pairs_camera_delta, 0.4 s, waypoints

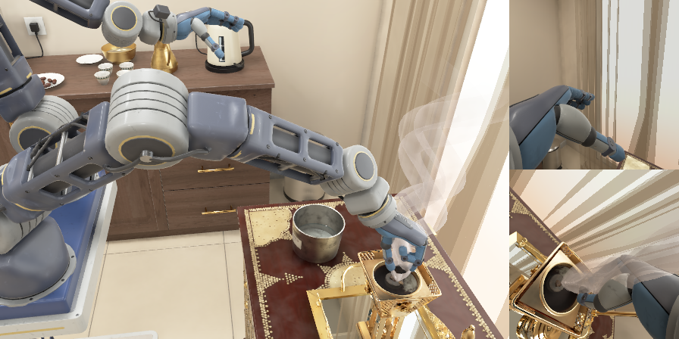R 261 169 771, 4 91 41, 99 0 -11, 11, tips 13 23 105, 12 56 106, 5 37 60, -8 34 53. L -53 -277 910, 85 50 15, -38 80 -47, 81, tips 13 10 103, 18 -89 104, 3 -89 105, -11 -90 102. Camera 833, 0 -82 -57

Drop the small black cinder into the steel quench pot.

R: position x=-24 y=-53 z=+43 rotation rx=+6.4 ry=+3.6 rz=-8.4 grip=-11 thumb thumb_x=-1 thumb_y=+3 thumb_z=-1 index index_x=+0 index_y=-3 index_z=-1 middle middle_x=+0 middle_y=+0 middle_z=-1 ring ring_x=+0 ring_y=+1 ring_z=-1
